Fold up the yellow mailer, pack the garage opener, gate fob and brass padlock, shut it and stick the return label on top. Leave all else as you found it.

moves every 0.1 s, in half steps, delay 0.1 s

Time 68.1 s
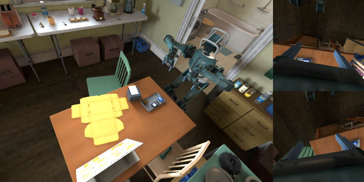C549 R621738549500600500552500414110e623694623 L669737490499600500552501414110e736694457

hold
R500496500 L500496500
R500486500e500486500 L500486500e500486500
R500472500e500472500 L500474500e500472500
R500460500e500460500 L500460500e500460500
R500452500e500456500 L500452500e500456500
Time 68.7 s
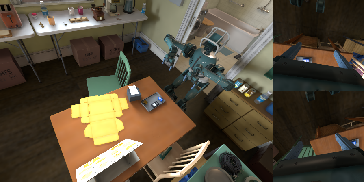C549 R621735549500600500551500414110e623691623 L669734490499600500552501414110e736691457

R500446500e501452498 L500444500e499452502
R502450499e502454499 L500450500e501454502
R500460500e500458500 L500460500e500460500
R500462500e500460500 L500462500e499460498
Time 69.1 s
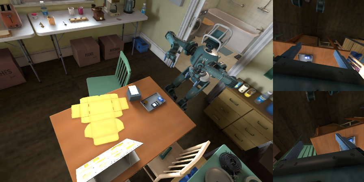C549 R621724549500600500552500414110e623681623 L669723490499600500552501414110e736681458

R500460500e500460500 L500460500e500458500
R500458500e500460500 L500458500e500458500
R500458500e500458500 L500458500e500458500
R500460500e500458500 L500460500e500458500
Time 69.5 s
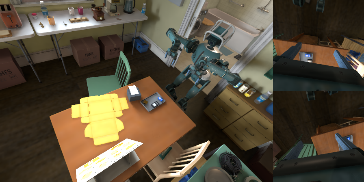C549 R621716549500600500551500414110e623673623 L669715490499600500552501414110e736672458

R500460500e500458500 L500458500e500460500
R500460500e500460500 L500460500e500460500
R500460500e500460500 L500460500e500460500
R500462500e500462500 L500462500e500460500
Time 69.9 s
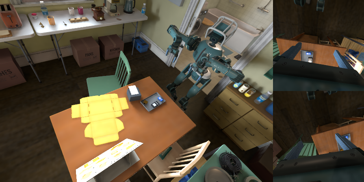C549 R621707549500600500552500414110e623664623 L669706490499600500552501414110e736664458

R500468500e498464501 L500468500e499464498
R500478500e498470501 L500480500e501470498
L500492500
hold
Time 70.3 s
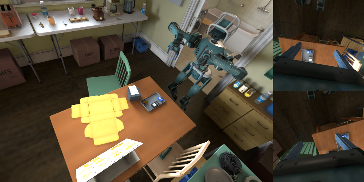C549 R621700549500600500552500414110e623656623 L669699490499600500552501414110e736656457

hold
hold
hold
hold
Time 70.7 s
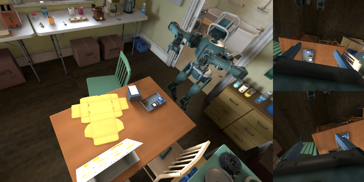C549 R621700549500600500551500414110e623656623 L669699490499600500552501414110e736656457

B501499500
R500500500 B501497500
B502495500
B503492500
B504490501
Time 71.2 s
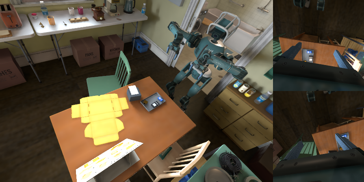C549 R620700550500600500552500414110e622656624 L668699490499600500552501414110e735656458

B505489501
B506487501
B507485500
B508483501
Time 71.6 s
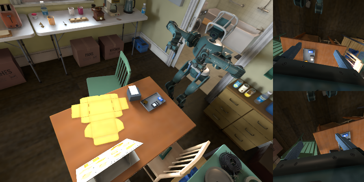C549 R616700552500600500552500414110e618656627 L664699493499600500552501414110e731656461

B508481501
B509479501
B510478501
B511476501
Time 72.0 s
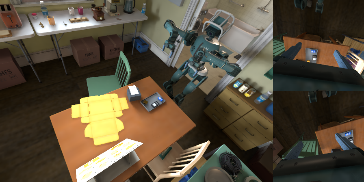C549 R609700557500600500552500415110e611656631 L658699498499600500552501415110e725656466

B511474501
B512473501
B513471502
B513470502
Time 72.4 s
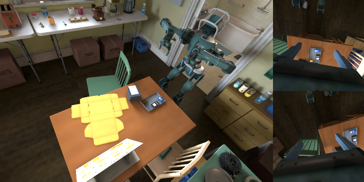C549 R600700563500600500552500415110e601656638 L648699504499600500552501415110e716656472

B514468502
B515467501
B515466501
B515465502
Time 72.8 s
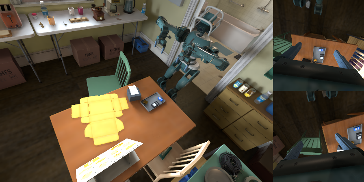C549 R588700571500600500553500415110e589656645 L637699512499600500553501415110e704656481

B516464502
B517462502
B517461502
B517461502
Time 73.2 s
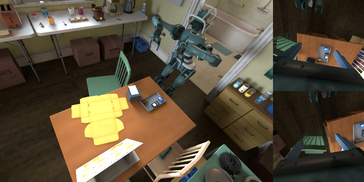C549 R575700580500600500553500415110e575656654 L624699521499600500553501415110e691656490

B517460502
B518460502
B519459502
B519459502
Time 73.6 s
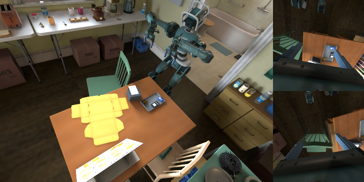C549 R560700589500600500554500416110e560656664 L609699531499600500554501416110e677656500

B518458502
B518457502
B519457502
B519457502
